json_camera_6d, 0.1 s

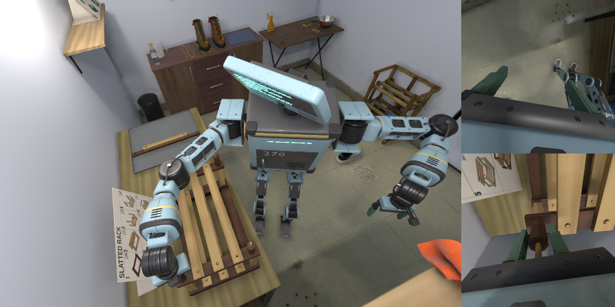R -176 424 739, 9 64 76, 90 -39 22, 38. L 671 267 930, 9 63 77, -99 -6 16, 110. Base. Camera 1084, -9 -63 -77
{"right": {"position": [-0.176, 0.424, 0.739], "rotation": [-0.435, -0.665, 0.607, 0.895, -0.389, 0.216], "gripper": 0.038}, "left": {"position": [0.671, 0.267, 0.930], "rotation": [-0.145, 0.775, -0.616, -0.985, -0.057, 0.160], "gripper": 0.110}, "base": [0.000, 0.000, 0.000]}

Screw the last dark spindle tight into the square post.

{"right": {"position": [-0.176, 0.424, 0.739], "rotation": [-0.577, -0.591, 0.564, 0.811, -0.495, 0.312], "gripper": 0.044}, "left": {"position": [0.671, 0.267, 0.930], "rotation": [-0.145, 0.775, -0.616, -0.985, -0.057, 0.160], "gripper": 0.110}, "base": [0.000, 0.000, 0.000]}
